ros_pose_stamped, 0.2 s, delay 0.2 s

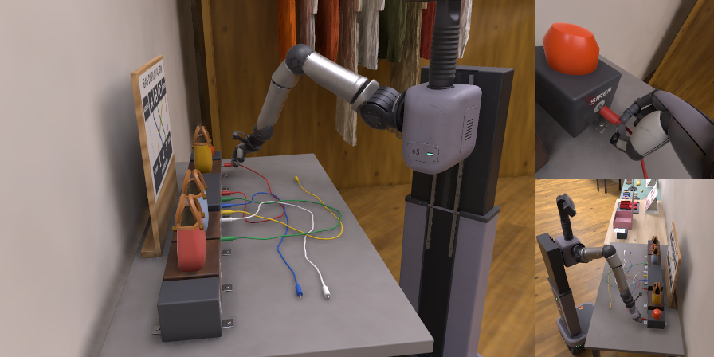R 190 -689 33, 42 -25 -87, -51 -86 1, 0, tips 15 30 90, 16 45 92, 6 38 53, -8 36 47. Base. Camera 1209 510 562, -66 -66 -35, -70 72 -4
pose: {position: {x: 0.1903, y: -0.6887, z: 0.0326}, orientation: {x: 0.934, y: -0.254, z: 0.241, w: 0.069}}
gripper: {position: 0.0000}
thumb: {thumb_x: 0.0147, thumb_y: 0.0300, thumb_z: 0.0896}
index: {index_x: 0.0159, index_y: 0.0449, index_z: 0.0916}
middle: {middle_x: 0.0057, middle_y: 0.0381, middle_z: 0.0527}
ring: {ring_x: -0.0083, ring_y: 0.0361, ring_z: 0.0471}
base: {forward: 0.0000, left: 0.0000, turn_left: 0.000}

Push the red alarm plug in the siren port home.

pose: {position: {x: 0.1993, y: -0.6937, z: 0.0322}, orientation: {x: 0.935, y: -0.251, z: 0.241, w: 0.069}}
thumb: {thumb_x: 0.0156, thumb_y: 0.0388, thumb_z: 0.0857}
index: {index_x: 0.0177, index_y: 0.0350, index_z: 0.0854}
middle: {middle_x: 0.0057, middle_y: 0.0374, middle_z: 0.0534}
ring: {ring_x: -0.0083, ring_y: 0.0358, ring_z: 0.0474}
